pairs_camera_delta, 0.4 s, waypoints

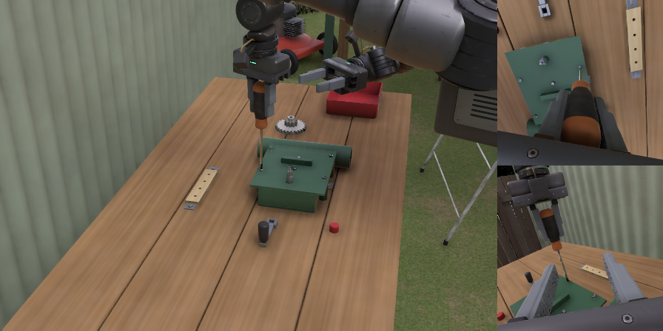R 146 -190 1409, -84 28 -47, -55 -41 73, 54. L 28 -119 1269, 3 86 51, -77 -31 56, 29. Base. Camera 721, -1 -87 -49

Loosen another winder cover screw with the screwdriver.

R: position x=+0 y=+0 z=+0 rotation rx=+0.0 ry=+0.4 rz=+0.3 | L: position x=-1 y=+1 z=+1 rotation rx=-0.1 ry=-46.3 rz=-25.7 grip=-28 | base forward=+0 left=+0 turn_left=+0.0
